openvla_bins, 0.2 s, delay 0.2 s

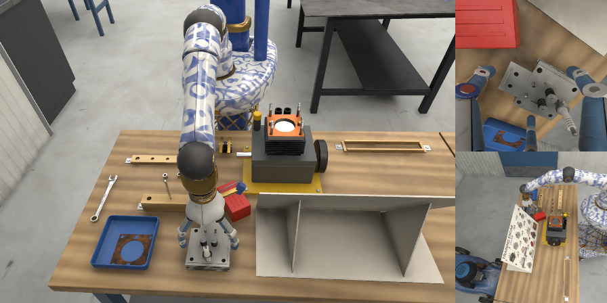R -43 197 754, 6 71 70, -7 70 -71, 127, tips 0 -73 148, 62 36 148, -62 36 148. Base. Camera 1450, -4 -71 -70

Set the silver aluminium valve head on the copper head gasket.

128 130 130 128 128 128 241 128 124 127 133 131 127 123 131 127 128 128 128
